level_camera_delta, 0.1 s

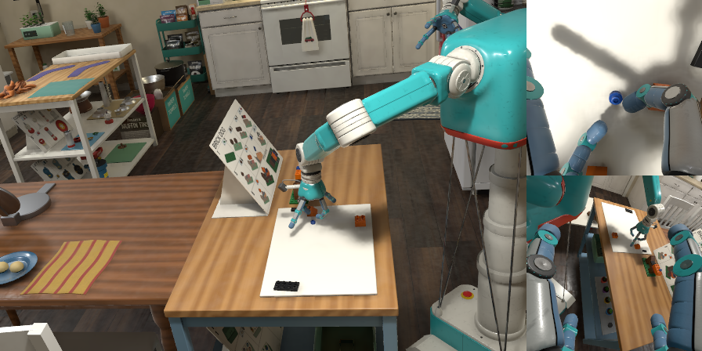R 515 494 1808, -49 48 -73, -70 27 66, 126, tips 0 -73 123, 72 0 123, 0 72 123, -72 0 123. L 33 877 1432, -5 100 0, -68 -4 73, 26, tips 0 20 111, 96 0 109, 0 -19 111, -96 0 109. Base. Camera 912, -6 45 89, 99 14 0

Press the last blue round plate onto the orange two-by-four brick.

R500500500 L498520501499501495499t500500500i499500500m500501500r500500500 B500500500
